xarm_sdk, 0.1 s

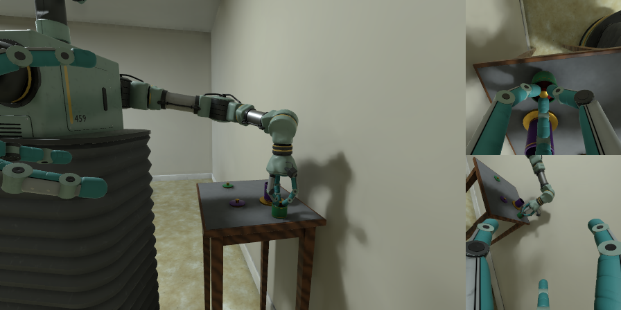R 323 -315 294, 60 78 -15, 75 -49 43, 142, tips 0 -82 147, 71 41 147, -71 41 147. L 605 135 51, 0 0 -100, -75 -66 0, 11, tips 0 15 146, 12 -6 146, -11 -6 146. Camera 522 -544 314, -10 98 -17, 99 10 1
right.set_servo_cartesian([323.1, -315.2, 293.7, 109.6, -62.5, 125.1])
right.set_gripper_position(850)
right.move_thumb(0.0, -81.8, 146.7)
right.move_index(70.7, 40.8, 146.7)
right.move_middle(-70.7, 40.8, 146.7)
left.set_servo_cartesian([605.2, 134.9, 51.3, -179.8, 0.0, -48.7])
left.set_gripper_position(67)
left.move_thumb(0.0, 14.5, 146.1)
left.move_index(12.3, -6.5, 146.1)
left.move_middle(-10.8, -5.9, 146.3)

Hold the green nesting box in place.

right.set_servo_cartesian([323.2, -315.4, 293.6, 109.6, -62.5, 125.1])
left.set_servo_cartesian([604.9, 134.4, 49.4, -179.8, 0.0, -48.7])
left.set_gripper_position(81)
left.move_thumb(0.0, 16.6, 146.1)
left.move_index(13.3, -7.5, 146.1)
left.move_middle(-11.7, -6.9, 146.3)
